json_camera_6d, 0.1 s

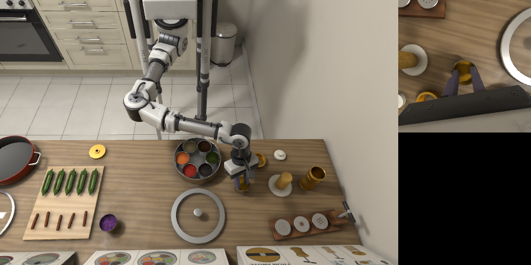R 158 187 888, 13 78 61, -89 36 -27, 27. Base. Camera 883, 2 -56 -83
{"arm": {"position": [0.158, 0.187, 0.888], "rotation": [0.433, 0.505, -0.747, -0.892, 0.362, -0.272], "gripper": 0.027}, "base": [0.000, 0.000, 0.000]}

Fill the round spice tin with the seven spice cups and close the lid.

{"arm": {"position": [0.159, 0.185, 0.886], "rotation": [0.432, 0.505, -0.747, -0.892, 0.361, -0.272], "gripper": 0.031}, "base": [0.000, 0.000, 0.000]}
